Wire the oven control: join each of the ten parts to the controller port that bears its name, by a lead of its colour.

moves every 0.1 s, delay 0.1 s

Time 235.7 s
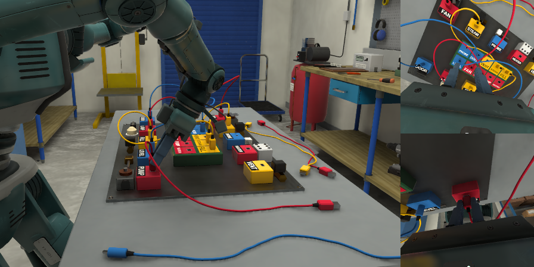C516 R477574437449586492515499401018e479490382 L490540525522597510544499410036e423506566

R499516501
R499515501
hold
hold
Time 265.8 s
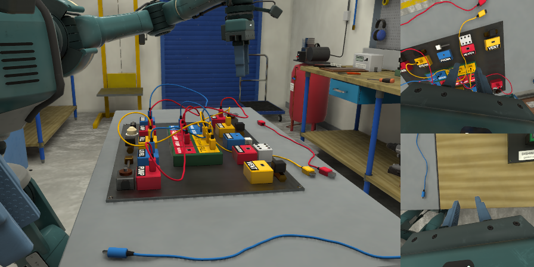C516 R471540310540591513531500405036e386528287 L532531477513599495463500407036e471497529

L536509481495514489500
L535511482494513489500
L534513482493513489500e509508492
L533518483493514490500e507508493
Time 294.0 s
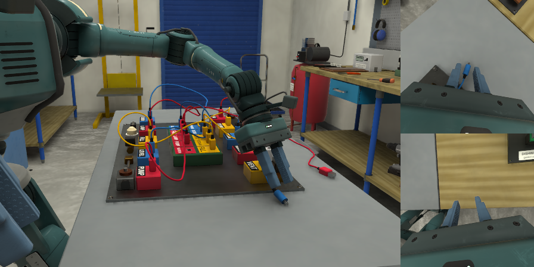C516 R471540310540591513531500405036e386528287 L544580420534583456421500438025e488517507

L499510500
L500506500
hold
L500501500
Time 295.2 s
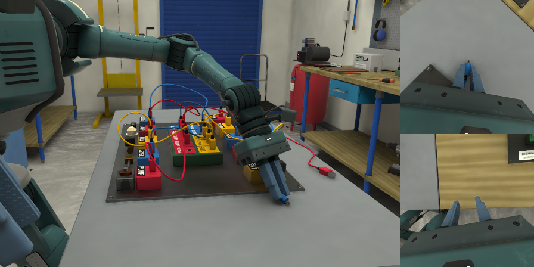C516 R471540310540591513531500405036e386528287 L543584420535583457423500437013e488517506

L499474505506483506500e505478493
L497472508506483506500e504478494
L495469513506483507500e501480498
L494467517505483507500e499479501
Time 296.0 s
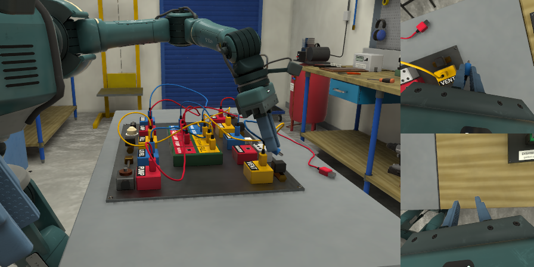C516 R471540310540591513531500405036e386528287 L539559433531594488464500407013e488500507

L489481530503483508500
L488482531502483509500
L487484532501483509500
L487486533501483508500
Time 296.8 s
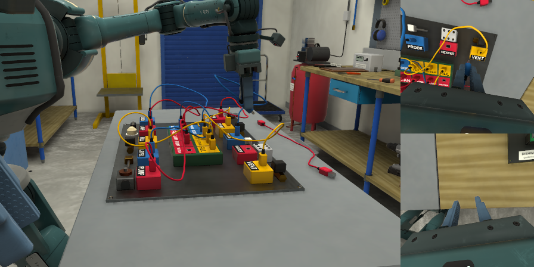C516 R471540310540591513531500405036e386528287 L527545462507600500516499401013e477496522

L486493535498483508500e482497520
L486493535498483508500e481499520
L486494535497483508500e480503520
L486497536497483508500
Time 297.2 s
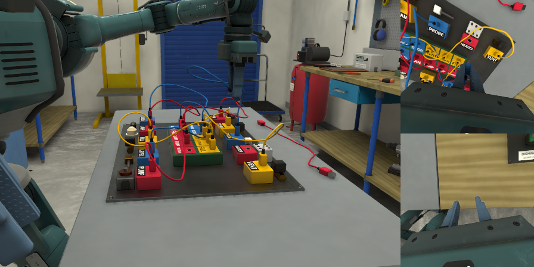C516 R471540310540591513531500405036e386528287 L521542477496600497541499409013e468496532

L486497536496483508500
L485498535495484507500
L485499535495484506500
L486501535495483506500
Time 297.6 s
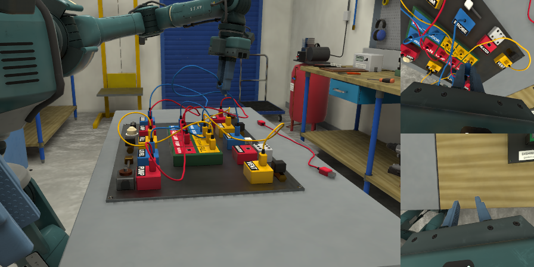C516 R471540310540591513531500405036e386528287 L515541493487598488563499422013e457500540

L486502535495483506500
L486504535494483506500
L485506535493483506500
L486509535493484505500
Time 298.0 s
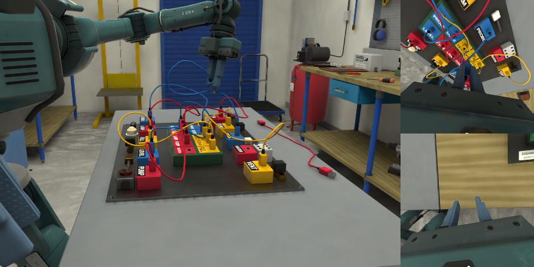C516 R471540310540591513531500405036e386528287 L508542509483595474581499442013e446504546

L486512533494484504500
L487516531494483504500
L488522528493483503500
L490527523492483502500
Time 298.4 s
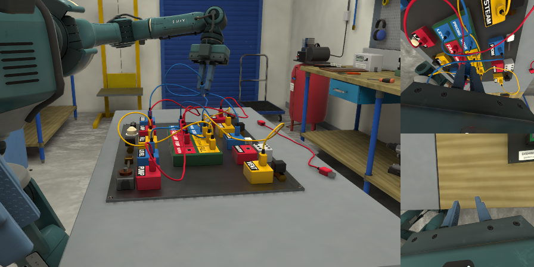C516 R471540310540591513531500405036e386528287 L502548523485591460594500465013e434508550

L493529516492483502500
L496530509492483502500
L498527504492483501500
L499523502492483500500
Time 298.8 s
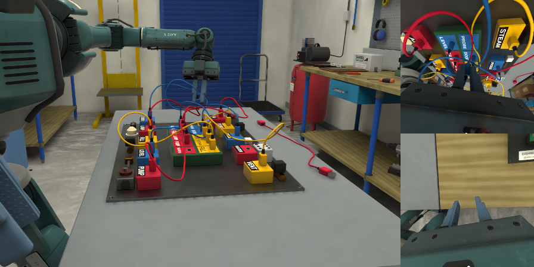C516 R471540310540591513531500405036e386528287 L500561529495584446600500490013e427510551

L499519501492483499500
L499514500493484499500e485504500
L500507499495491500500e491505499
L500502499498497500500
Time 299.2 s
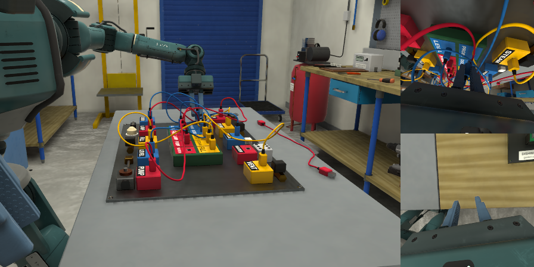C516 R471540310540591513531500405036e386528287 L499569530510577437599499514013e421511551

hold
hold
hold
hold
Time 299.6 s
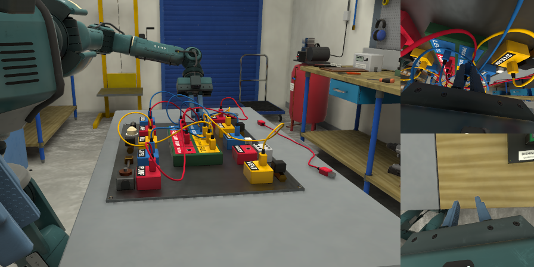C516 R471540310540591513531500405036e386528287 L499569530510577437599499515013e421511551

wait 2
L500503503499500502500
L499507505498500504500
L499507504
L501505502
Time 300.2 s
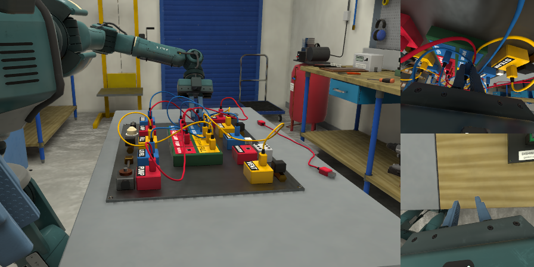C516 R471540310540591513531500405036e386528287 L499571531508576435599503515013e423511551

L504503502
L508502502
L512501502
L514500502
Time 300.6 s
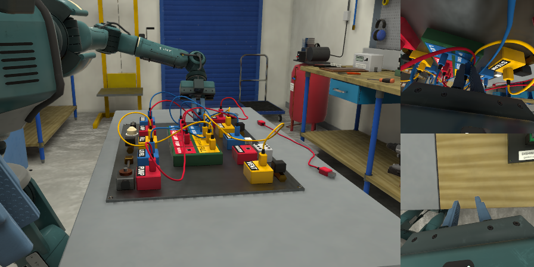C516 R471540310540591513531500405036e386528287 L502572532507576435599503515013e427511551

L515500502
L513500502
L504498501
L493496499
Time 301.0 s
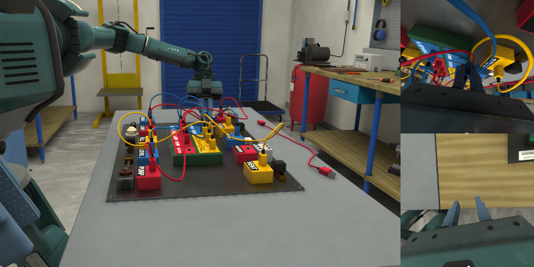C516 R471540310540591513531500405036e386528287 L507572532507576436599503515013e432510550

L486495498500500500500
L485496498
L491498499
L497499499
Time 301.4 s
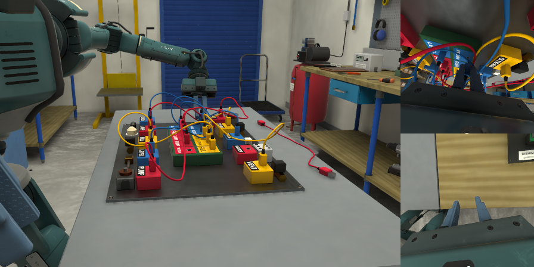C516 R471540310540591513531500405036e386528287 L501570532508576436599503515013e426511551

hold
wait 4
L500501500
L500502500
L500504500
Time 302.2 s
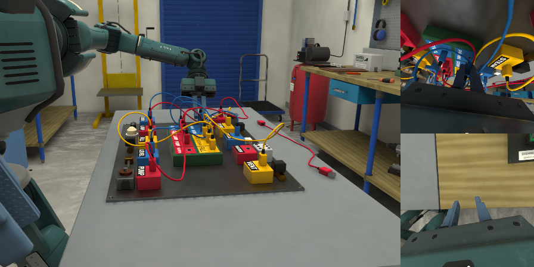C516 R471540310540591513531500405036e386528287 L501570532507576436599503515013e426511551

L500506500
L500511500
L500513500
L500510500
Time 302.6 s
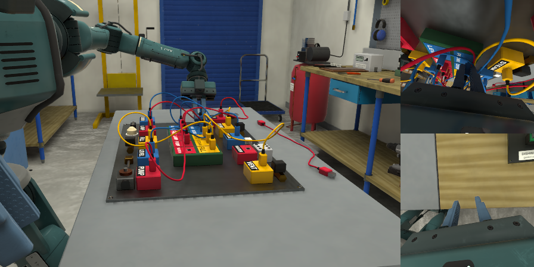C516 R471540310540591513531500405036e386528287 L501573532507576435599503515013e427511551

hold
hold
L500512500
L500517500
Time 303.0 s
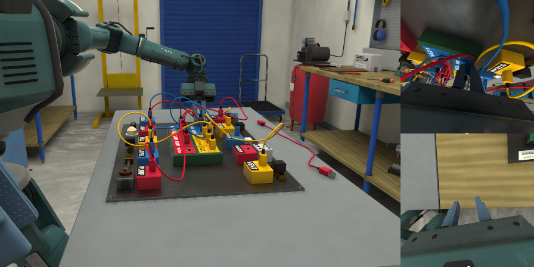C516 R470540310540591513531500405036e386528287 L501574532508575435599503515013e428511551

L500517500
L500517500502500502500
hold
hold
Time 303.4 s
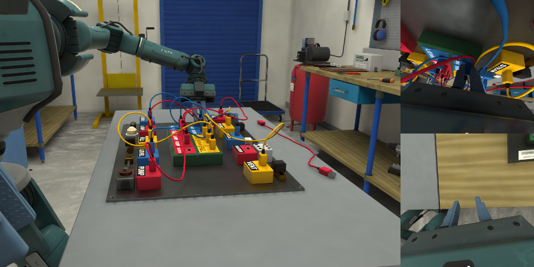C516 R470540309540591513531500405036e386528287 L501574532508575434599502515013e428511551

hold
L500519500
L500521500
hold
hold
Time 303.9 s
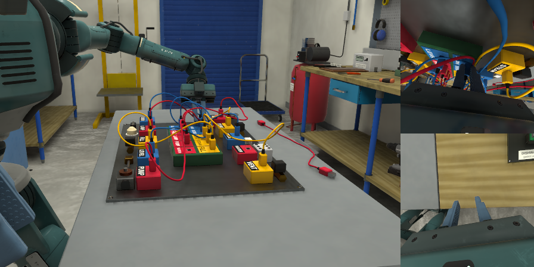C516 R470540309540590514531500405036e386528287 L501574532508574433599502515013e428511551

hold
L500523500
L500525500
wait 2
L503504502500500501500
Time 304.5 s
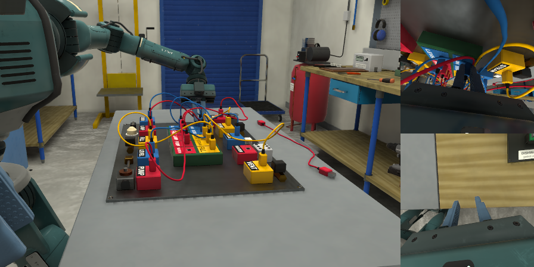C516 R470540309540590514531500405036e386528287 L501574532508574433599502514013e429511551

hold
hold
hold
L503504502501499499500
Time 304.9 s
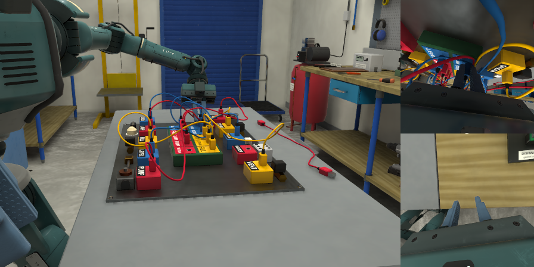C516 R470540309540591513531500405036e386528287 L502574532507573432599503514013e429511551

L503504502501499499510
L503504502501499499508
hold
R500501500 L501499499502500500500
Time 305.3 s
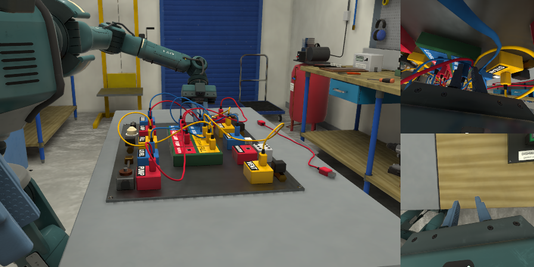C516 R471540310540591513531500405036e386528287 L502575532508573432599503514021e429511551

L501495499504499500500
L501494499504499500500
hold
hold
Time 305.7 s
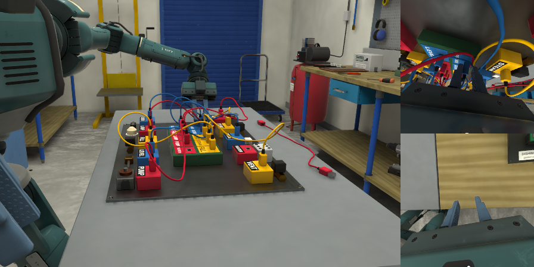C516 R471540310540591513531500405036e386528287 L502573532508576436599502515021e427511551

L500500500500500500479
hold
hold
hold
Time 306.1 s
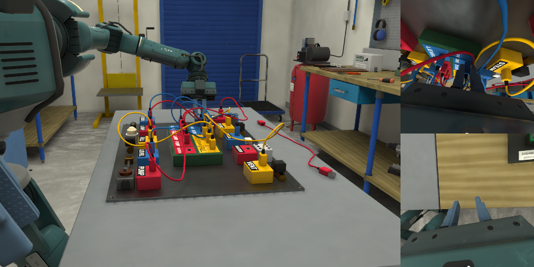C516 R471540310540591513531500405036e386528287 L502573532508576436599503515014e427511551

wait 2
L502508501
L502515501
L501516501
hold
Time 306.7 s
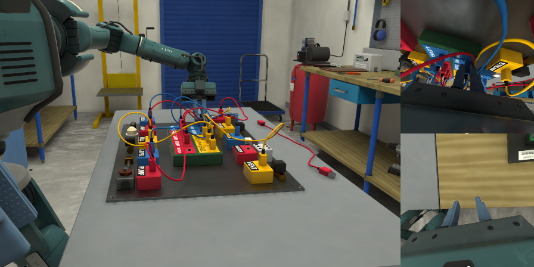C516 R470540309540591513531500405036e386528287 L502573532508575434599502515014e428510551

hold
hold
L502509500
L502503500
L502502500
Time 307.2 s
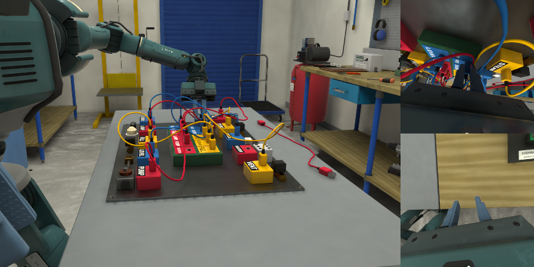C516 R470541310540591513531500405036e386528287 L502573532508576435599503515014e428511551

hold
hold
hold
L502499500
L502496500
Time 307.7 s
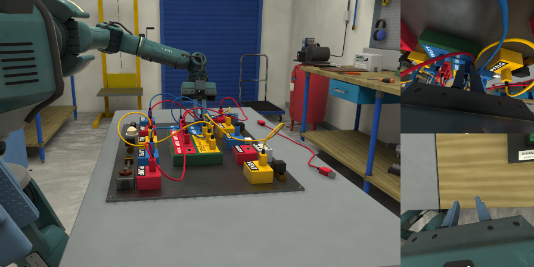C516 R470540310540591513531500405036e386528287 L502573532507576436599503515014e427511551

L502491500
L502487500
L502482500
L499483501
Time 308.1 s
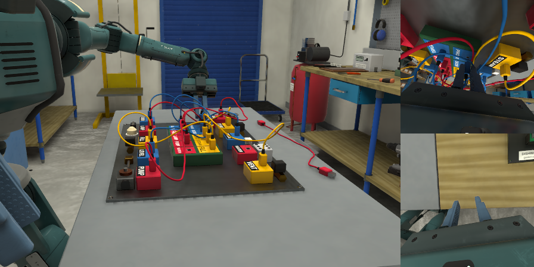C516 R471540310540591513531500405036e386528287 L502569532508576436599502515013e427510551

L499482502
L498483502
L499490501
hold
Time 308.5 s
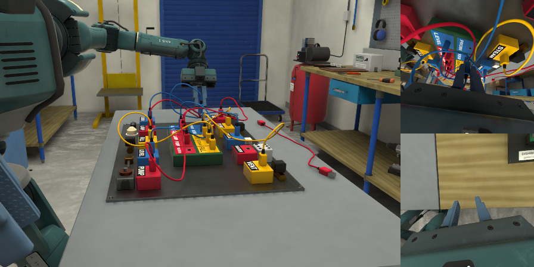C516 R471540310540591513531500405036e386528287 L502561533508576436599502515013e424510551

hold
hold
hold
hold
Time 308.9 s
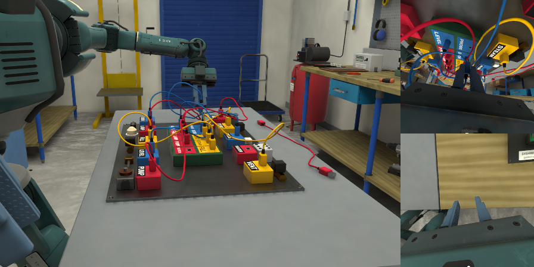C516 R471540310540591513531500405036e386528287 L502561533508576436599502515013e425510551

hold
hold
hold
hold
L503501505500500497500
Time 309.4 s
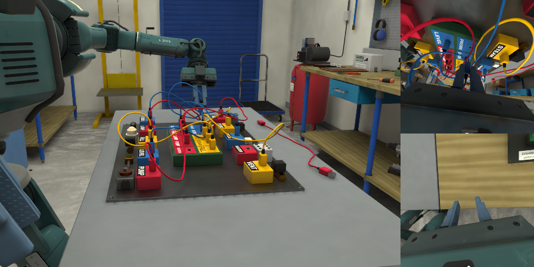C516 R471540310540591513531500405036e386528287 L502561533508576436599502515013e425510551

L507503509500500495500
L508508509
L508513506500500499500
L504515503
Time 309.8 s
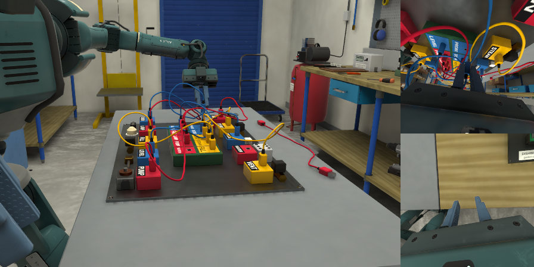C516 R471540310540591513531500405036e386528287 L505564536511576436599498515013e428510551

L499515499
L495510495500499499500
L493505492
L492502491
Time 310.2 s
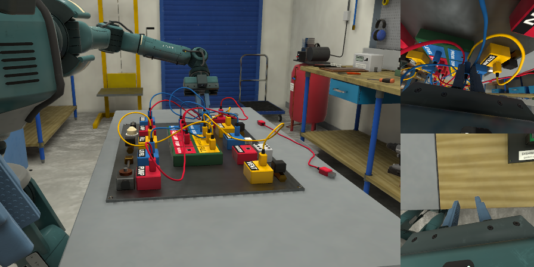C516 R471540310540591513531500405036e386528287 L504569535512576436599497516013e426510551

L493501491
L496500495
hold
hold
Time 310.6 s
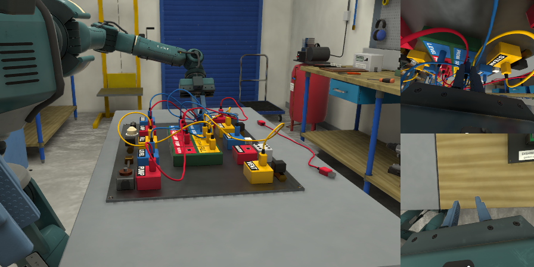C516 R471540310540591513531500405036e386528287 L502570532512576436599497516013e423510551

hold
hold
hold
L500500499
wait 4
L499500501499500500500
